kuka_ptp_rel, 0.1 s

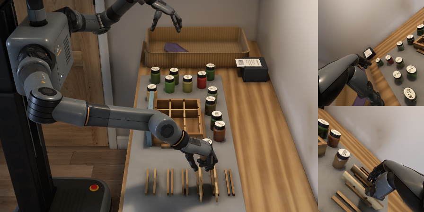R joints 58 86 -73 94 79 -30 21, 663 -425 88, 11 1 -99, 98 16 11, 18, tips 17 29 124, 25 64 125, 6 64 124, -13 40 66. L joints 23 60 5 130 58 -101 37, 518 315 256, 0 0 -100, -100 0 0, 96, tips 17 13 122, 29 -106 123, 6 -107 125, -18 -107 121. Torso joints 588. Camera 599 -1515 1034, -5 84 -55, 100 5 -2

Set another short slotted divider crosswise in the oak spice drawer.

R: PTP_REL {A1 0.00, A2 -0.06, A3 0.01, A4 -0.08, A5 0.02, A6 -0.02, A7 -0.04}
R: GRIP(18.2)
L: PTP_REL {A1 0.04, A2 0.00, A3 -0.06, A4 -0.06, A5 -0.02, A6 0.02, A7 -0.01}
